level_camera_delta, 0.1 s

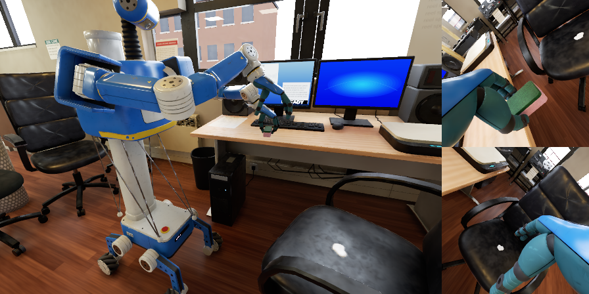R 185 171 737, 0 100 0, 89 0 -46, 96, tips 15 -12 123, 21 106 124, 4 106 125. L 234 323 1001, 0 100 0, -95 0 32, 31, tips 15 -25 123, 21 -71 125, 5 -71 125. Base. Camera 1125, -1 38 93, 100 4 0

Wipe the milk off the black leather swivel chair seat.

R501501498501500500500 L500500498500500500485t501484496i499511497m500506498 B557504439
